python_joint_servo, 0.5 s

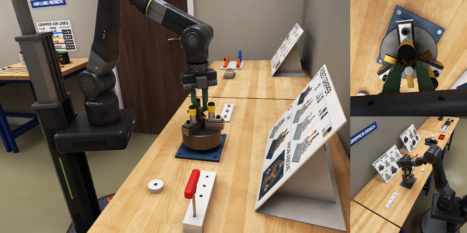R joints 21 32 87 0 61 55, 480 -234 154, 1 0 -100, 97 24 1, 24. Torso joints 482. Base. Camera 459 -1055 495, -7 91 -41, 100 4 -8
arm.servo_j([0.375, 0.551, 1.519, 0.005, 1.067, 0.952])
arm.gripper.move(0.024)
torso.move(0.482)
base.move(0.000, 0.000, 0.000)

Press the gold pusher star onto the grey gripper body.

arm.servo_j([0.370, 0.457, 1.496, 0.004, 1.183, 0.957])
